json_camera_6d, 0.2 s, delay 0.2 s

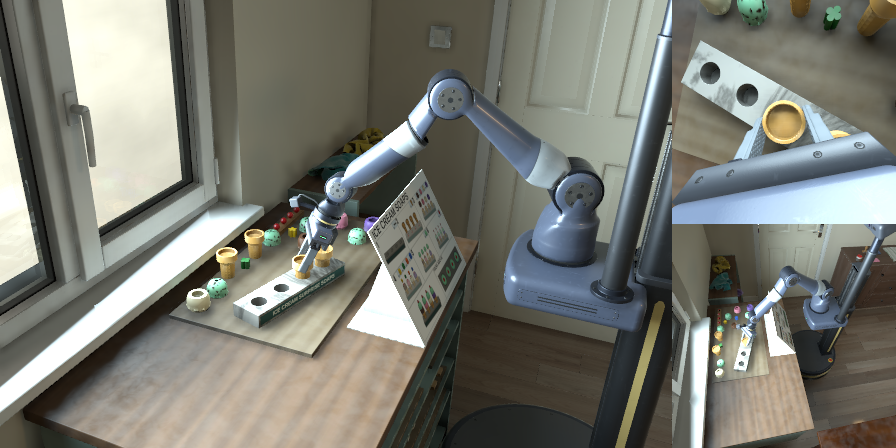R -84 96 1650, -44 83 35, -12 -44 89, 53. Base. Camera 900, 2 -90 -44
{"arm": {"position": [-0.084, 0.096, 1.650], "rotation": [-0.891, -0.347, -0.295, -0.124, -0.439, 0.890], "gripper": 0.053}, "base": [0.000, 0.000, 0.000]}

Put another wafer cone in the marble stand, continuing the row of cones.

{"arm": {"position": [-0.084, 0.096, 1.650], "rotation": [-0.888, -0.350, -0.298, -0.124, -0.442, 0.889], "gripper": 0.068}, "base": [0.000, 0.000, 0.000]}
